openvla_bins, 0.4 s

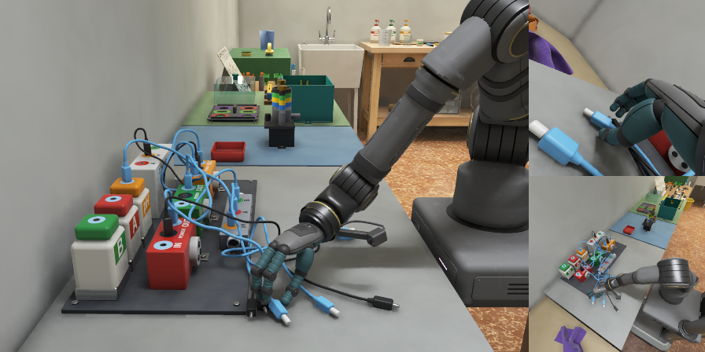R 16 168 696, -32 94 -8, -69 -29 -67, 29, tips 13 18 105, 18 60 105, 4 60 105. Base. Camera 415, 0 -94 -33

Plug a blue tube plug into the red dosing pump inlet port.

128 128 128 128 128 128 63 128 133 128 128 125 128 128 124 128 128 128 128
